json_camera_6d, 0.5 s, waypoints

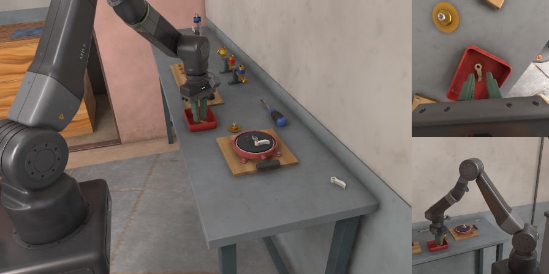R -19 -68 1067, 6 85 53, -72 41 -57, 22. Base. Camera 542, -6 -84 -53
{"arm": {"position": [-0.019, -0.068, 1.067], "rotation": [0.696, 0.345, -0.629, -0.715, 0.407, -0.568], "gripper": 0.022}, "base": [0.000, 0.000, 0.000]}

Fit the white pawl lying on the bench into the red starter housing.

{"arm": {"position": [0.037, -0.075, 0.994], "rotation": [0.684, 0.338, -0.646, -0.724, 0.426, -0.543], "gripper": 0.022}, "base": [0.000, 0.000, 0.000]}
